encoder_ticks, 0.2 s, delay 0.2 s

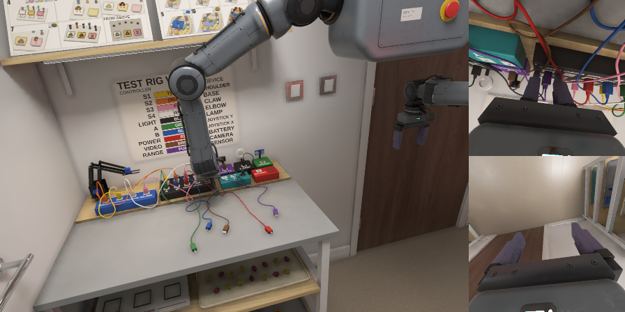R joints -46 -7 8 132 -10 -86 0, 175 -261 961, 0 0 -100, 0 100 0, 94. L joints 21 65 -101 74 41 -10 89, 372 523 867, 78 2 -62, -3 100 0, 28. Torso joints 720. Base. Camera -687 553 1431, 90 -13 -41, -19 -98 -10
1530,1971,2134,3551,1935,1069,2046,94,2283,2793,904,2893,2516,1930,3059,28,720,0,0,2048

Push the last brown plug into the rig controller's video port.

1529,1971,2134,3550,1935,1069,2046,94,2280,2836,903,2957,2526,1918,3038,28,721,0,0,2048
